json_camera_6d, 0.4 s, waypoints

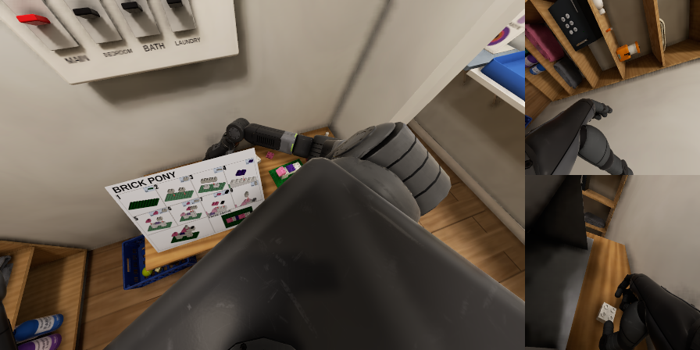R -190 -26 759, -1 64 77, -100 -3 1, 28, tips 16 17 107, 16 77 108, 6 44 74, -10 40 66, -22 40 59. L -634 75 308, -52 -81 27, 81 -57 -15, 96, tips 15 12 123, 21 -106 124, 4 -106 125, -13 -107 122, -28 -104 102. Base. Head -44 62. Camera 1437, 0 -47 -88
{"right": {"position": [-0.190, -0.026, 0.759], "rotation": [-0.028, 0.770, -0.637, -1.000, -0.027, 0.012], "gripper": 0.028, "thumb": [0.016, 0.017, 0.107], "index": [0.016, 0.077, 0.108], "middle": [0.006, 0.044, 0.074], "ring": [-0.010, 0.040, 0.066], "little": [-0.022, 0.040, 0.059]}, "left": {"position": [-0.634, 0.075, 0.308], "rotation": [-0.274, -0.146, -0.951, 0.808, -0.571, -0.145], "gripper": 0.096, "thumb": [0.015, 0.012, 0.123], "index": [0.021, -0.106, 0.124], "middle": [0.004, -0.106, 0.125], "ring": [-0.013, -0.107, 0.122], "little": [-0.028, -0.104, 0.102]}, "base": [0.000, 0.000, 0.000], "head": [-0.768, 1.081]}

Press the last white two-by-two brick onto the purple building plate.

{"right": {"position": [-0.190, -0.023, 0.764], "rotation": [-0.029, 0.776, -0.630, -1.000, -0.028, 0.011], "gripper": 0.028, "thumb": [0.016, 0.017, 0.107], "index": [0.017, 0.077, 0.107], "middle": [0.007, 0.044, 0.073], "ring": [-0.010, 0.040, 0.066], "little": [-0.021, 0.039, 0.059]}, "left": {"position": [-0.634, 0.075, 0.308], "rotation": [-0.274, -0.146, -0.951, 0.808, -0.571, -0.145], "gripper": 0.096, "thumb": [0.015, 0.012, 0.123], "index": [0.021, -0.106, 0.124], "middle": [0.004, -0.106, 0.125], "ring": [-0.013, -0.107, 0.122], "little": [-0.028, -0.104, 0.102]}, "base": [0.000, 0.000, 0.000], "head": [-0.766, 1.080]}
